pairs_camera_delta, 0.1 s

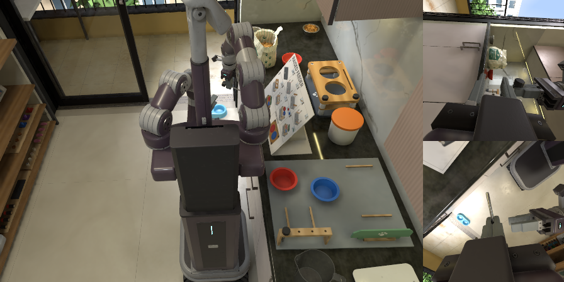R 92 -283 1713, 4 64 77, -46 70 -55, 4. L 13 -216 1759, 46 -69 55, 9 -59 -81, 36. Base. Camera 1260, -4 -64 -77

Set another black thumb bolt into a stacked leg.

R: position x=-15 y=+0 z=+17 grip=-4 | L: position x=+0 y=+0 z=+0 rotation rx=+0.0 ry=+0.0 rz=+0.0 | base forward=+0 left=+0 turn_left=+0.0
